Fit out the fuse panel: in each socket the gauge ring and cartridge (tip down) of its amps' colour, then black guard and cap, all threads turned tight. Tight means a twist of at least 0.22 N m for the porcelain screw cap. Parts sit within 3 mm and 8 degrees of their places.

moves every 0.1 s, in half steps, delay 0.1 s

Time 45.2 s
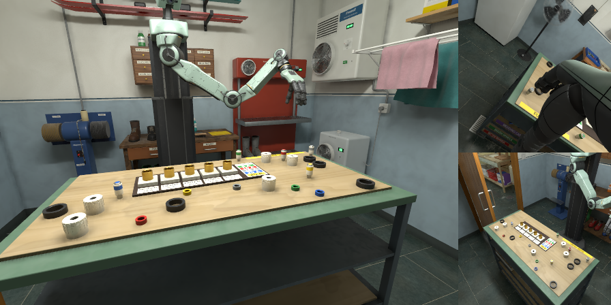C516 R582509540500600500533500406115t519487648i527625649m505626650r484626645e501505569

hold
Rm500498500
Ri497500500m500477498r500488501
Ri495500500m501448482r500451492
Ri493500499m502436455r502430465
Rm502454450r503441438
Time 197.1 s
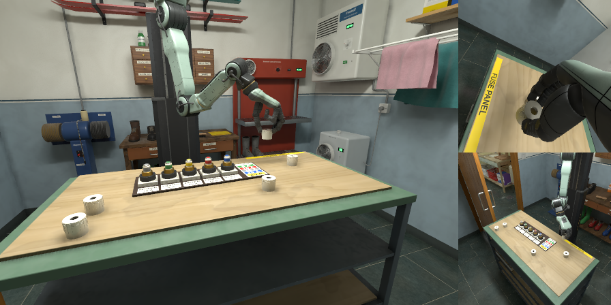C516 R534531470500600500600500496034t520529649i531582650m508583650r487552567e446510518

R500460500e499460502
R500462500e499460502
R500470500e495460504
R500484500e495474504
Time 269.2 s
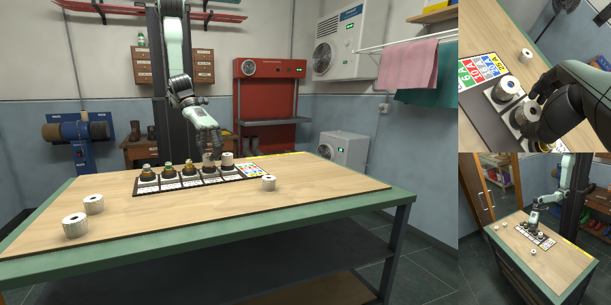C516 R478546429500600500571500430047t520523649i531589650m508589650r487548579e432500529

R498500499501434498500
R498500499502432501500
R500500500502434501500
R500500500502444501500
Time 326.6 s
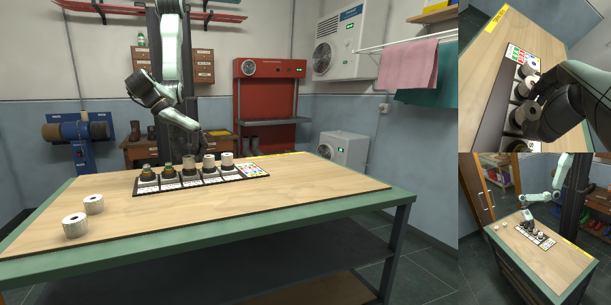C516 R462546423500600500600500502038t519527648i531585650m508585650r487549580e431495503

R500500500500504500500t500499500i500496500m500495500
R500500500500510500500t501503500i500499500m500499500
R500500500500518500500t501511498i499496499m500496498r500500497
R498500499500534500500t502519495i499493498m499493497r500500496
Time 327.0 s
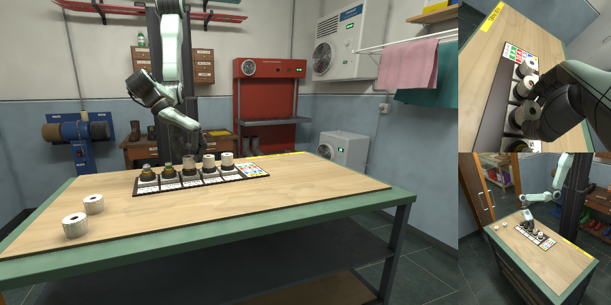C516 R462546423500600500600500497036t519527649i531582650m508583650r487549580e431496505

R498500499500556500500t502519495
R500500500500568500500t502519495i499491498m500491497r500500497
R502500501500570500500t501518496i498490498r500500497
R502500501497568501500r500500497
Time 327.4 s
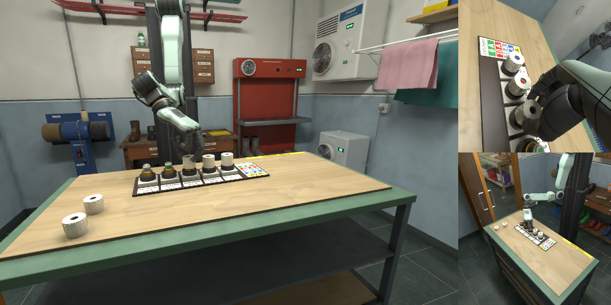C516 R461546423500600501591500459033t520531648i531583650m508582649r487549576e431498516

R500500500497566501500r500500497
R500500500500564500500r500501497
R500500500500560500500
R500500500499556502500r500501497
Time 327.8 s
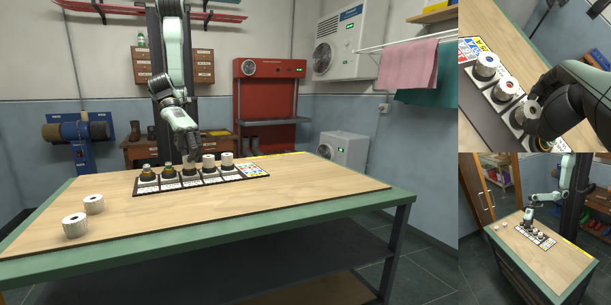C516 R462546423500600501559500420033t519530648i531582650m508582649r487549572e431500529

R500500500499554502500
R500500500498554499500
R498500499498554499500r500501498
R498500499500554500500
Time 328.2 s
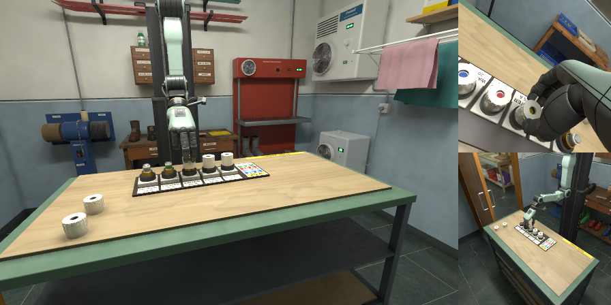C516 R462546423500600500521500402033t519530649i531582650m508582649r487550569e430500535

R500500500500554500500
R498500499500558500500
R498500499502560501500
R498500499502562501500
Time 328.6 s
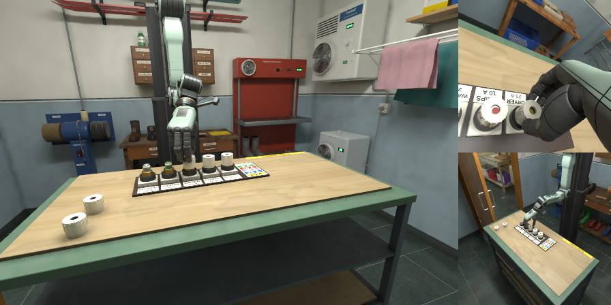C516 R462546423501600500478500402033t519530649i531582650m508582649r487551567e430500533

R498500499502566501500
R498500499502570501500
R498500499502572501500
R498500499502570501500
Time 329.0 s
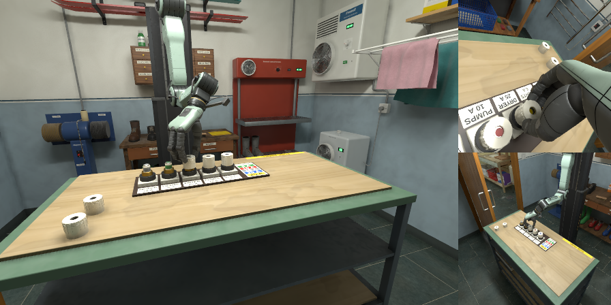C516 R462546423501600500434500425033t519530649i531582650m508582649r487551567e436499523

R498500499502570501500
R498500499502564501500
R498500499502550501500
R497500501502532501500
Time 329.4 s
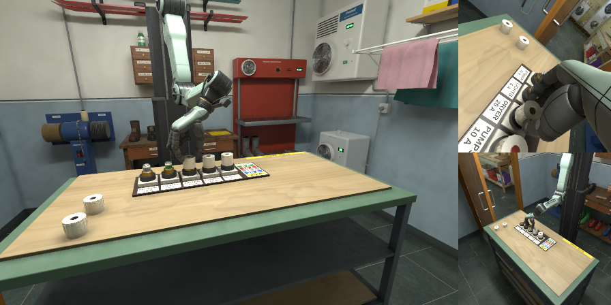C516 R462546423500600499405500468033t519529649i531581650m508582649r487551567e444496510

R497500501501514498500
R497500501501504498500
hold
hold
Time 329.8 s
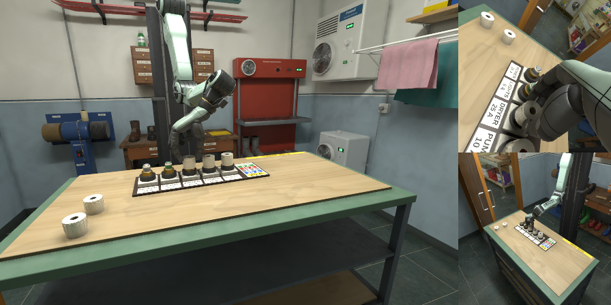C516 R462546423500600499401500483033t519529649i531581650m508582649r487551567e447495506

R497500501502498501500t501510498i500496499m500496499
R497500501503496499500t500499500i500499500m500499500
R497500501501494498500i500501500m500501500
R500500500500494500500
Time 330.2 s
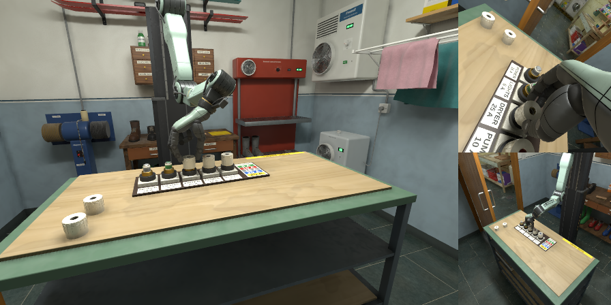C516 R462546423500600500402500481035t519527649i531582650m508582650r487551567e447495506

R500500500500492500500t500501500i500502500m500502500
R500500500500484500500t499500500
R500502500500462500500t500496500i500505500m500505500r500500501
R499502502500440500500t500495499i500505500m500505500r500498506
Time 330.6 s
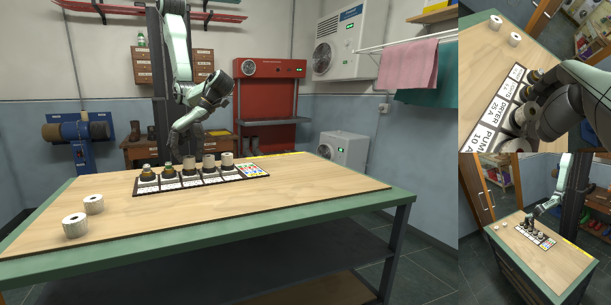C516 R462546423500600500404500471039t519526649i531584650m508584650r487551567e445496508

R499500502500430500500r500497508
R499498502500428500500t500499500r500498508
R500500500498428499500r500500506
R500502500499428497500t501501500r500500504
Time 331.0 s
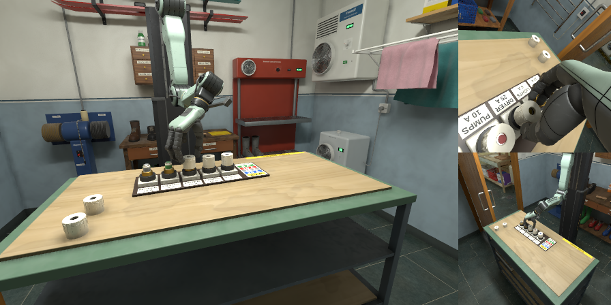C516 R461546423499600500432500426047t519522648i531588650m508589650r487548576e438499521

R500500500499432497500r500500503
R500498500498436499500
R500500500498438499500
R500500500498442499500
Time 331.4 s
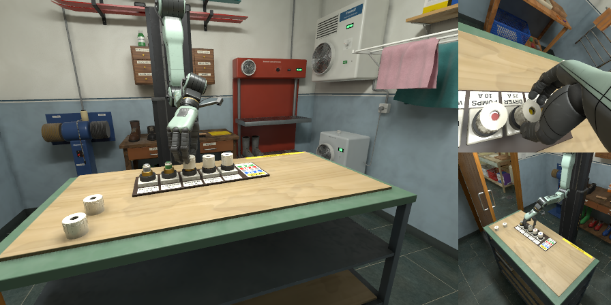C516 R462546423500600501478501403046t520523648i531588650m508589650r487548580e431500531

R500500500498446499500
R500500500498446499500
R500500500500448500500
R498500499500448500500
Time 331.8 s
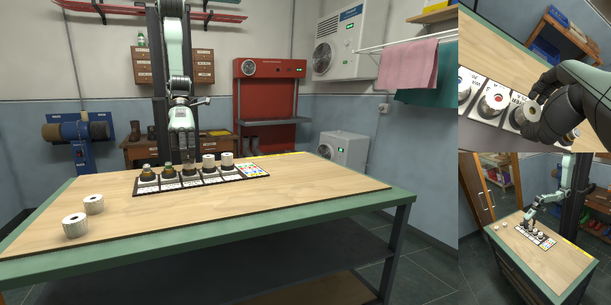C516 R462546423500600500520500402046t520523648i531588650m508589650r487548580e430500535

R499500497501446498500
R501500498501444498500
R500500500500442500500
R498498499500438500500
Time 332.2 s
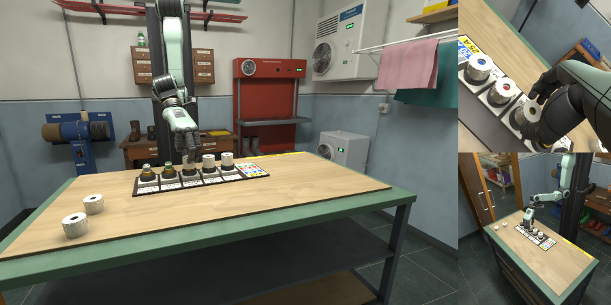C516 R462546423500600500559500419047t520523648i531588650m508589650r487548580e431500530

R500500500500434500500
R500500500502430501500
R498502499502430501500
R498500499503430499500
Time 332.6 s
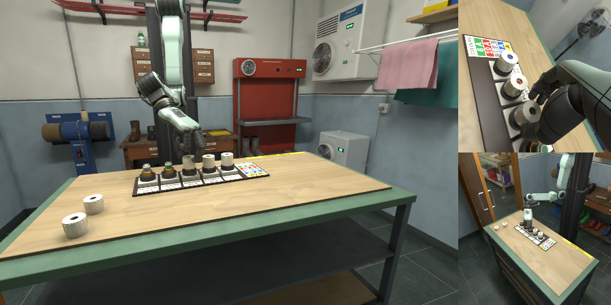C516 R462546423500600499591500459047t520523648i531588650m508589650r487548580e431499519

R500500500503436499500
R500500500502450501500
R500500500502470501500
R500498500500488500500
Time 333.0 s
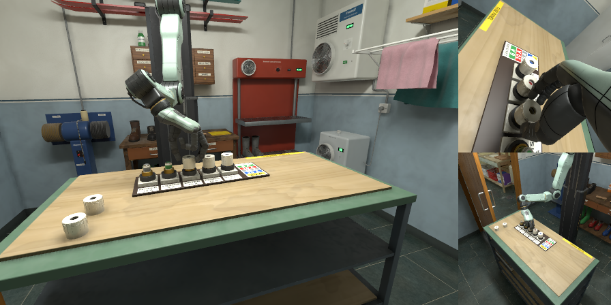C516 R462546423500600500600500500047t520523648i531588650m508589650r487548580e431496504

hold
hold
hold
R500502500502502501500t500503500i500496500m500497500
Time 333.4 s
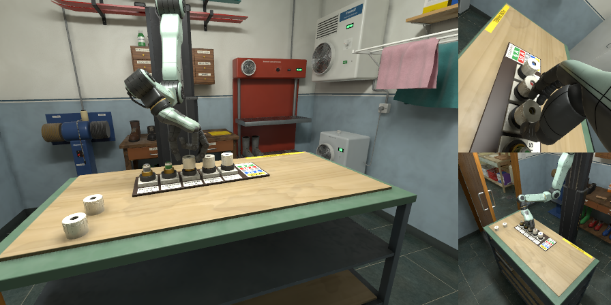C516 R462546423500600500600500503047t520523648i531588650m508589650r487548580e431495502

R500502500502504501500t500504500i500495500m500495500
R500500500500504500500t500504500i500495500
R500498500500504500500t500504500i500495500m500495500
R500500500500504500500t500503500i500498500m500495500
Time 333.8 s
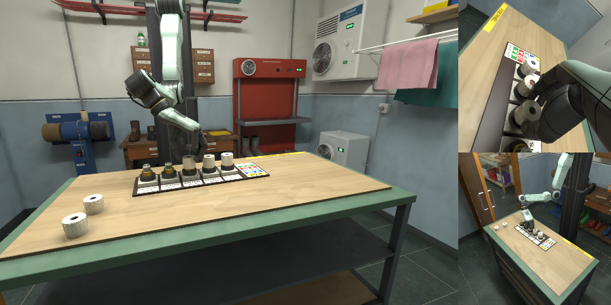C516 R462546423500600500600500501038t520526648i531584650m508584650r487548580e431495503

R500500500500506500500t500499500i499500500m500495500
R500500500500512500500t500505499i499496499m500498499r500500499
R499500502500522500500t501513498i499493499m499496498r500500496
R497500501500544500500m499496498
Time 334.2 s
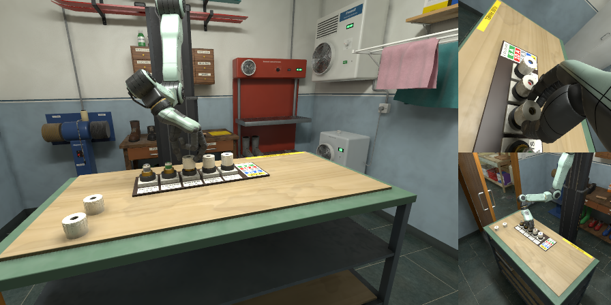C516 R462546423500600500600500493036t519527648i531582650m509582650r487548579e431496504

R500500500500562500500t502514497i499493498m499494498r500500496
R500500500497568501500t502514497i499491498m500492498r500500497
R500500500497568501500t502516497i499490498r500500497
R500500500500568500500t502518496i499489497m500491497r500500497
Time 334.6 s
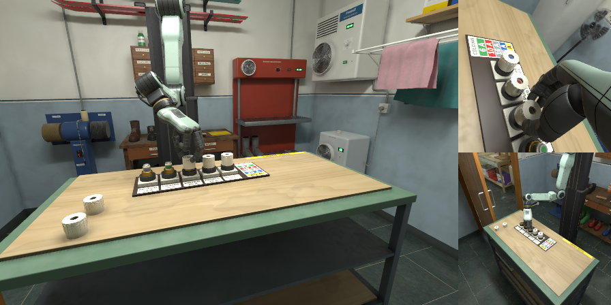C516 R461546423500600500586500449034t519529648i531582650m508582650r487548574e431498517

R500502500500564500500t502519496r500501497
R502502501497560501500r500501497
R502500501497558501500r500501497
R500500500500556500500
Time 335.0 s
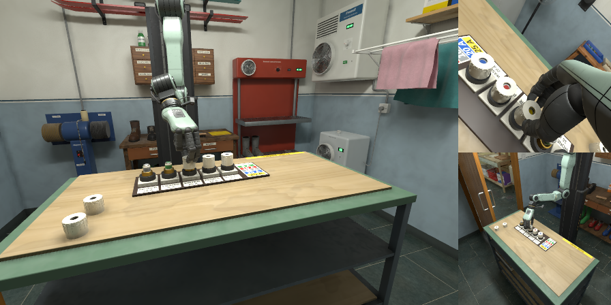C516 R462546423500600500552500415033t519528649i531581650m508581649r487549570e431500529

R500500500500554500500r500501498
R502502501499554502500
R502500501499554502500
R500500500500554500500r500502499
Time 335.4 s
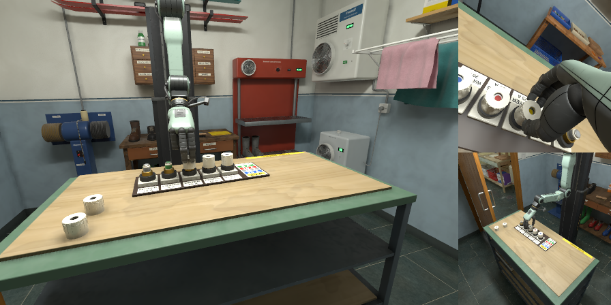C516 R461546423500600500513500401033t519529649i531581650m508581649r487550568e430500534

R501502498500554500500
R501500498500558500500
R501500498500560500500
R501502498500564500500
